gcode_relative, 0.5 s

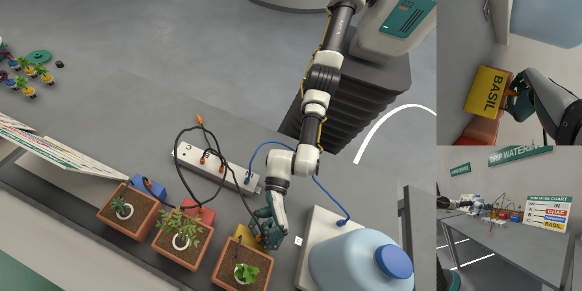R 776 -162 84, 81 -42 -42, 50 86 9, 1, tips 13 37 104, 18 60 107, 6 46 62, -10 43 56, -22 42 51. Base. Camera 925 -256 681, -53 -16 -83, -41 91 9

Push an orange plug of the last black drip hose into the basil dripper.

G91 G1 X0.8 Y-1.0 Z-2.3 A0.0 B-0.1 C0.3 S0.0
